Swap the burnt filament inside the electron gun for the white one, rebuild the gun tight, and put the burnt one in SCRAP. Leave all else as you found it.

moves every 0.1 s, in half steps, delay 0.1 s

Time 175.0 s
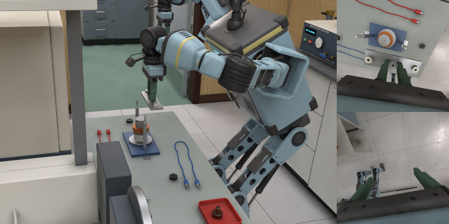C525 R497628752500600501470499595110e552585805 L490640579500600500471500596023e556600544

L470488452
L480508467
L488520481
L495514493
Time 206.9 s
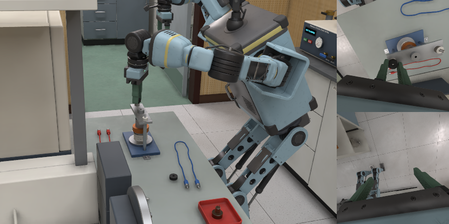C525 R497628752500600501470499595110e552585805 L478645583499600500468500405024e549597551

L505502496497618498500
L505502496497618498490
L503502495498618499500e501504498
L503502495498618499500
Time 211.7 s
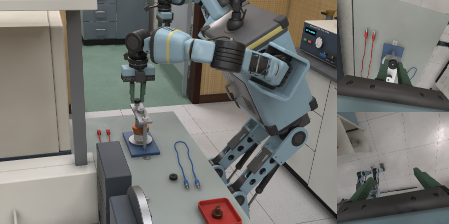C525 R497628752500600501470499595110e552585805 L478645583500600499596501529024e550590553

L503502499500616500500
L503502499498620499500
L503502499498620499500e499508497
L503502499498620499500
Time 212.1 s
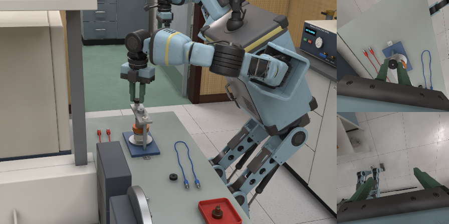C525 R497628752500600501470499595110e552585805 L478645583499600500588500452024e549594552

L503502499498620499500
L503502499498622499500
L504502498499622497500
L504502498498620499500e499508497
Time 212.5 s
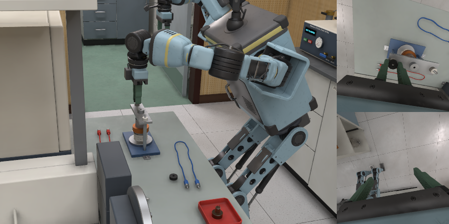C525 R497628752500600501470499595110e552585805 L478645583499600500518500402024e549596551

L504502498498620499500
L504502498498620499500
L502502497498620499500
L502502497498620499500
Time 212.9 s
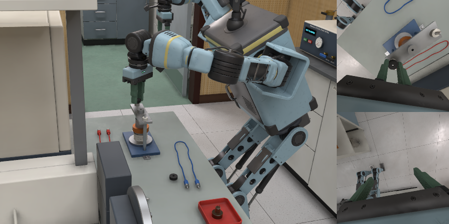C525 R497628752500600501470499595110e552585805 L478645583499600500435500424023e549598551

L502502497497620498500e500504500
L502502497497616501500
L501502498497588501500
L501502498498558499500
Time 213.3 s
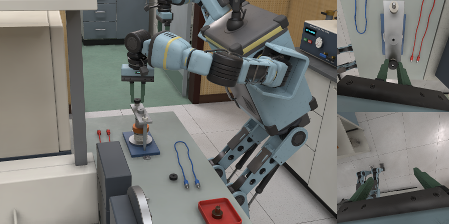C525 R497628752500600500470499595110e552585805 L478645583500600500400500502023e548600551

L502502497498544499500
L502502497498542499500
L502502497498542499500
L502502497498540499500
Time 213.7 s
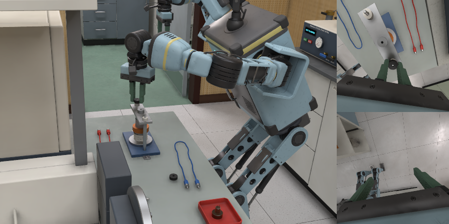C525 R497628752500600500470499595110e552585805 L478645583500600500408500539023e548601551

L502502497498540499500
L502502497500540500500
L502502497500540500500
L502502497498540499500
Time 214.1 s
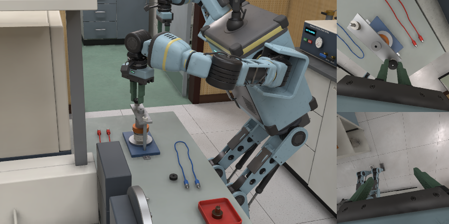C525 R497628752500600500470499595110e552585805 L478645583500600500424500565023e548602551

L502500497498542499500e503498499
L502500497498542499500
L502500497498540499500
L502500497500540500500
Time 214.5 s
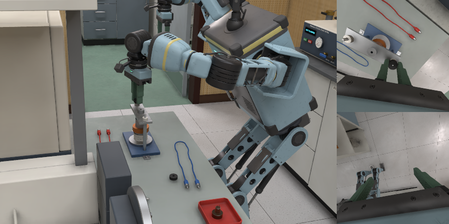C525 R497628752500600500470499595110e552585805 L478645583500600500446500584023e548602551

L504502498500532500500
L501500498500488500500
hold
hold
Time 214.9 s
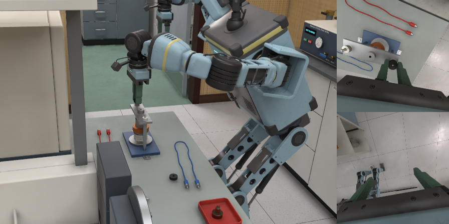C525 R497628752500600501470499595110e552585805 L478645583499600500458500591023e548603551

hold
hold
L501500498500512500500
L501500498500526500500
L501500498500524500500
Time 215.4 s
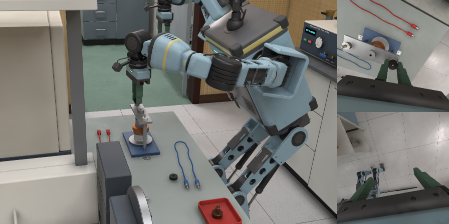C525 R497628752500600501470499595110e552585805 L478645583499600500457500590023e547603551

L501500498500512500511
hold
hold
hold
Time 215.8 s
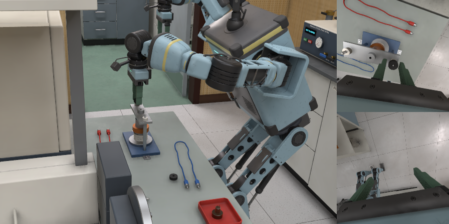C525 R497628752500600501470499595110e552585805 L478645583500600500467500594034e548603551

hold
hold
hold
L500482500498476499500
L502464497499454497508
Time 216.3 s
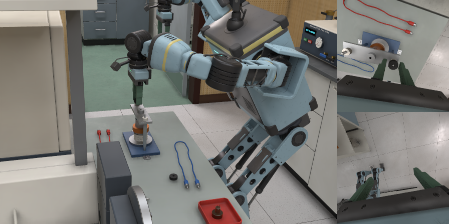C525 R497628752500600501470499595110e552585805 L478645583500600500466500594034e548603551

L512456479500446500500
L525464457500446500500
L542476425500434500500e550484462
L553492401500422500500
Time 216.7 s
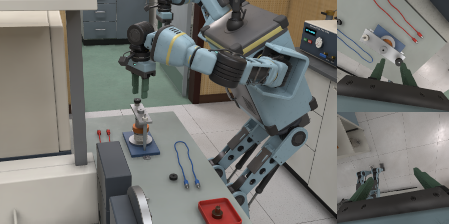C525 R497628752500600500470499595110e552585805 L482637576500600500431500572042e550599549

L556506392502416501500
L557518390500414500500
L558528393500412500500
L557536394500412500500
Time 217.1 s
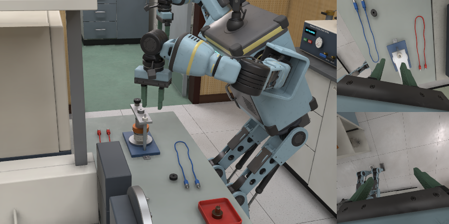C525 R497628752500600500470499595110e552585805 L494639553500600500401500516042e566601538

L555546398500412500500e569522469
L554556400500412500500e562524474
L550564406500414500500e559528479
L545576415500414500500e547528483
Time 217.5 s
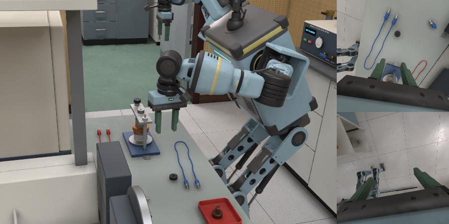C525 R497628752500600500470499595110e552585805 L506649531500600500412500452042e581606531

L537586429500416500500
L526588448500424500500
L515574470498442499500
L505552487498460499500
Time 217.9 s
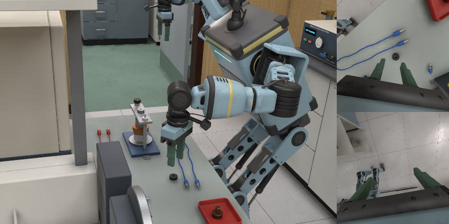C525 R497628752500600501470499595110e552585805 L514668517500600500454500411042e589613528

L501528498500480500500
L500510500
hold
L500500500500500500500
hold
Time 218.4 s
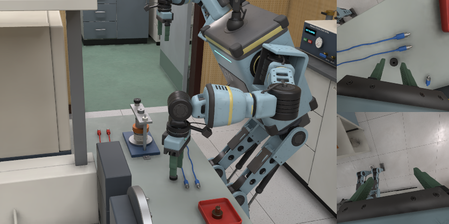C525 R497628752500600501470499595110e552585805 L514673516500600500466500406042e590615528

L498502499500498500500
L494508499499492502500
L489516498499488502500
L492514498500490500500
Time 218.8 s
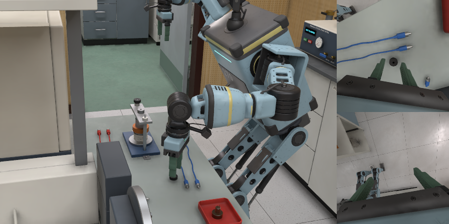C525 R497628752500600501470499595110e552585805 L513674516500600500470500405042e589615528

hold
hold
L500498500
L500500500500500500494
L498508499
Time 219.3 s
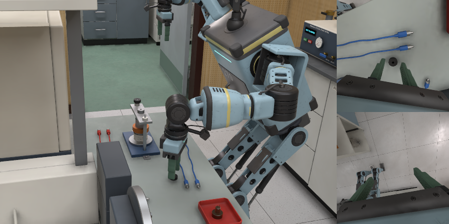C525 R497628752500600501470499595110e552585805 L512675516500600500473500404042e588616528

L496518500
L497520501
L500518500
hold
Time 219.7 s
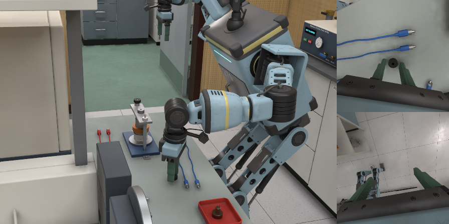C525 R497628752500600501470499595110e552585805 L512679516500600500473500404036e588617528

hold
L500500500500500500480
hold
hold
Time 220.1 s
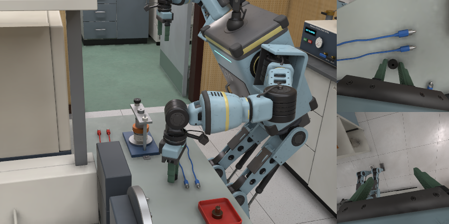C525 R497628752500600501470499595110e552585805 L512679516500600500473500404024e588617528

hold
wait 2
L500484500500494500490
L498466503500482500500
L493450512499456502500
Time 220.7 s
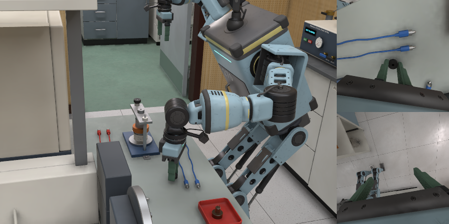C525 R497628752500600501470499595110e552585805 L512677516500600500476500403023e588617528

L487440522500430500500e492476502
L479436532500410500500e483474506
L474434540500400500500e474474508
L471436546502398501500e473472510
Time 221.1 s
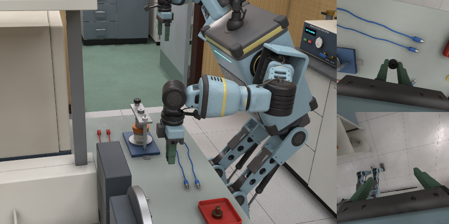C525 R497628752500600501470499595110e552585805 L508664521500600499531499405023e586612529

L470440547502400501500e468472511
L472442548501398498500e469472514
L468442551500394500500
L467444553502396501500
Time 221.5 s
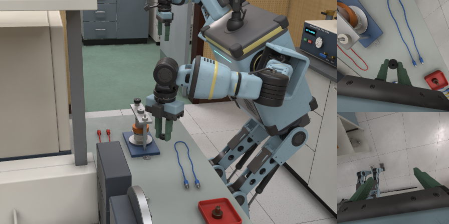C525 R497628752500600501470499595110e552585805 L502651531500600499588500453023e579606531

L466444554502396501500
L465446556500394500500
L465450556500396500500e461462528
L466456554502404501500
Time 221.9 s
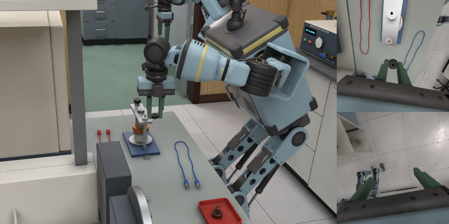C525 R497628752500600501470499595110e552585805 L494639543500600499596500529023e571600536

L468464551502414501500
L475484539502432501500
L484500523500454500500
L493506512500476500500
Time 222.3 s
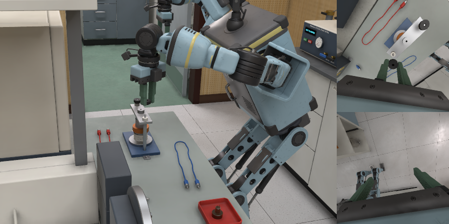C525 R497628752500600501470499595110e552585805 L488633553500600500564501576023e564594541

L498504503500492500500
hold
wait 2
L499502497
L499506495
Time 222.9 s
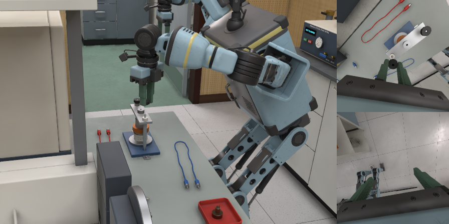C525 R497628752500600501470499595110e552585805 L488634554500600500559501581023e563595542

L499510497
L500512500
L500512500
L499512497
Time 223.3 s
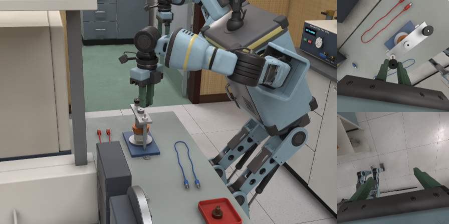C525 R497628752500600501470499595110e552585805 L488636553500600500559501580023e563595541

L498512499
L500512500
L500512500
L500510500
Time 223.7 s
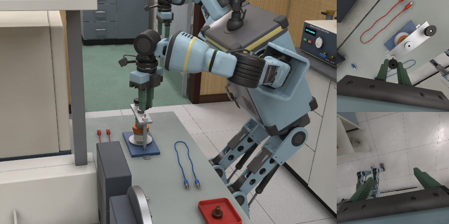C525 R497628752500600501470499595110e552585805 L488639553500600499559501580023e563597541

L500510500
L500512500
L500512500
L500512500
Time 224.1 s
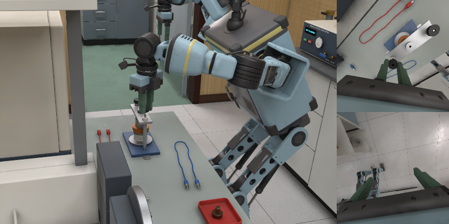C525 R497628752500600501470499595110e552585805 L488641553500600499559501581023e563598540

L500512500
L500512500
L500510500
L500510500
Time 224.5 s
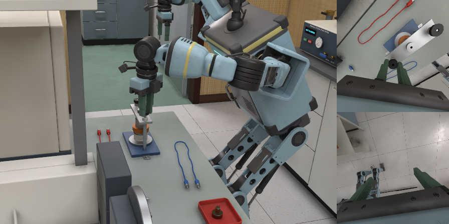C525 R497628752500600501470499595110e552585805 L488644553500600500559501580023e563599540

L500508500
L500506500
hold
L500500500
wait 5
L500500500500508500500
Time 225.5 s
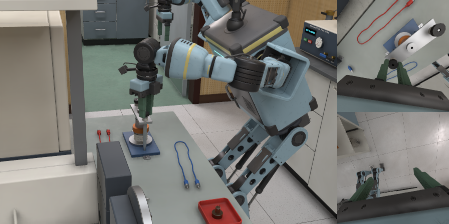C525 R497628752500600501470499595110e552585805 L488645553500600500559500581023e563599540

L500500500500548500500
L500502500500592500500
L500502500498612499500
L500502500498616499500
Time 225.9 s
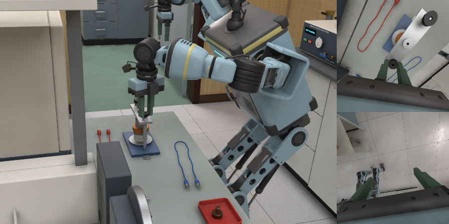C525 R497628752500600501470499595110e552585805 L488645553500600500583500555023e563600540

L502502501500618500500e498502499
L502502501500618500500
L502502501498616499500
L504502500498616499500
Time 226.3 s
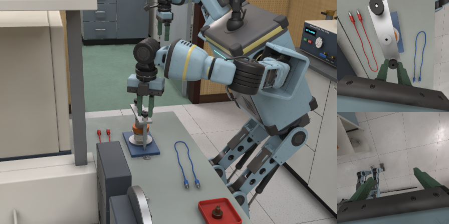C525 R497628752500600501470499595110e552585805 L487645553499600500596501472023e563601540

L504502500499616497500
L504502500499616497500
L505502499499618497500e500500500
L505502499498616499500
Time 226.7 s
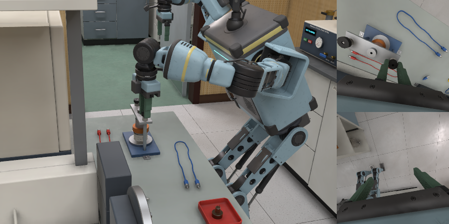C525 R497628752500600501470499595110e552585805 L487645553499600500541500409023e562603539

L505502499498618499500
L504502498497618498500
L505502496497616498500
L505502496498616499500
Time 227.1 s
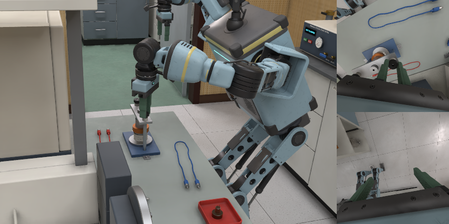C525 R497628752500600501470499595110e552585805 L487645554499600500456500410023e562604539

L505502496498616499500e503498499
L505502496498616499500
L503502495498618499500
L503502495497618501500
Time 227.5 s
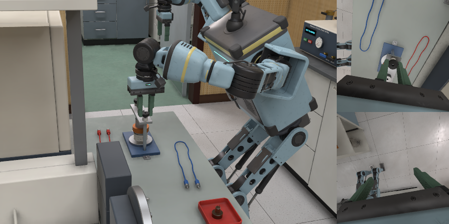C525 R497628752500600500470500595110e552586805 L487645554500600500403500475023e562604539

L503502495497616501500
L503502495498614499500e503498499
L503502495498616499500
L501502494497618501500
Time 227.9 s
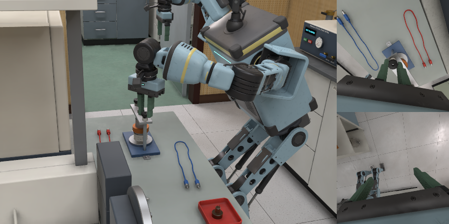C525 R497628752500600500470499595110e552586805 L487645554500600500419499558023e562605539

L500502496497618501500
L500502496498606499510
L500502496498568499500
L500502496497518501500
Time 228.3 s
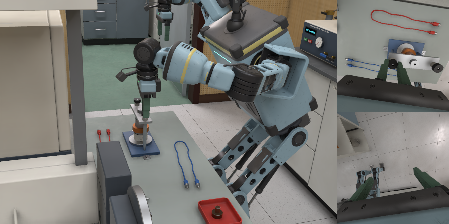C525 R497628752500600501470499595110e552586805 L488645553500600501491499600024e561607539

L500500500497456501500
L502500501500406500500e503492499
L502500501502386501500
L500500500502382501500
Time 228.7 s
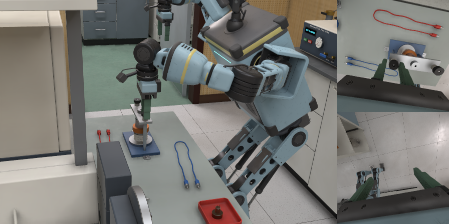C525 R497628752500600501470499595110e552585805 L488645553500600500467500594033e562606539

L500502500500382500500
L500498500500380500500e499494502
L500498500502380501500
L500500500502380501500
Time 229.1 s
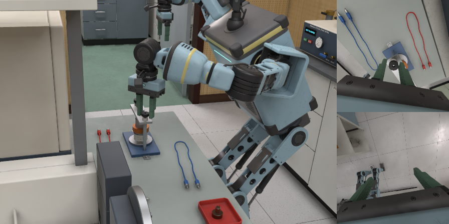C525 R497628752500600501470499595110e552585805 L488645553500600499406500534033e562606539

L498500499500382500500e502494501
L500500500500380500500
L499498502502382501500
L500502500502382501500e500496500
